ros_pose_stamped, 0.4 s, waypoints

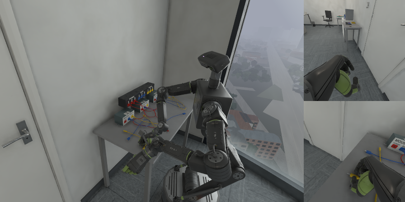R 436 121 756, 10 39 -92, 97 -25 0, 3, tips 18 33 105, 18 60 106, 6 44 73, -10 40 65, -22 39 58. L 477 427 911, 60 -22 -77, -34 -94 0, 12, tips 17 -28 106, 18 -66 108, 7 -44 74, -10 -41 66, -21 -39 60. Base. Camera 288 983 1609, 11 -88 -46, -99 -15 5
right_pose: {position: {x: 0.4358, y: 0.1207, z: 0.7557}, orientation: {x: -0.772, y: -0.601, z: -0.163, w: 0.125}}
right_gripper: {position: 0.0033}
right_thumb: {thumb_x: 0.0176, thumb_y: 0.0335, thumb_z: 0.1046}
right_index: {index_x: 0.0184, index_y: 0.0599, index_z: 0.1060}
right_middle: {middle_x: 0.0063, middle_y: 0.0436, middle_z: 0.0726}
right_ring: {ring_x: -0.0096, ring_y: 0.0404, ring_z: 0.0645}
right_little: {little_x: -0.0216, little_y: 0.0391, little_z: 0.0583}
left_pose: {position: {x: 0.4771, y: 0.4272, z: 0.9107}, orientation: {x: 0.926, y: -0.162, z: 0.336, w: 0.060}}
left_gripper: {position: 0.0117}
left_thumb: {thumb_x: 0.0173, thumb_y: -0.0281, thumb_z: 0.1065}
left_index: {index_x: 0.0175, index_y: -0.0659, index_z: 0.1076}
left_middle: {middle_x: 0.0066, middle_y: -0.0438, middle_z: 0.0737}
left_ring: {ring_x: -0.0096, ring_y: -0.0405, ring_z: 0.0658}
left_little: {little_x: -0.0215, little_y: -0.0386, little_z: 0.0596}
base: {forward: 0.0000, left: 0.0000, turn_left: 0.000}

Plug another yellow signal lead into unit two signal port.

right_pose: {position: {x: 0.4367, y: 0.1207, z: 0.7421}, orientation: {x: -0.773, y: -0.600, z: -0.165, w: 0.125}}
right_gripper: {position: 0.0091}
right_thumb: {thumb_x: 0.0176, thumb_y: 0.0296, thumb_z: 0.1067}
right_index: {index_x: 0.0181, index_y: 0.0638, index_z: 0.1083}
right_middle: {middle_x: 0.0063, middle_y: 0.0437, middle_z: 0.0740}
right_ring: {ring_x: -0.0096, ring_y: 0.0405, ring_z: 0.0659}
right_little: {little_x: -0.0215, little_y: 0.0392, little_z: 0.0599}
left_pose: {position: {x: 0.4768, y: 0.4272, z: 0.9112}, orientation: {x: 0.926, y: -0.161, z: 0.336, w: 0.061}}
left_thumb: {thumb_x: 0.0173, thumb_y: -0.0279, thumb_z: 0.1065}
left_middle: {middle_x: 0.0066, middle_y: -0.0438, middle_z: 0.0738}
left_ring: {ring_x: -0.0097, ring_y: -0.0402, ring_z: 0.0653}
left_little: {little_x: -0.0213, little_y: -0.0386, little_z: 0.0596}
base: {forward: 0.0000, left: 0.0001, turn_left: 0.000}
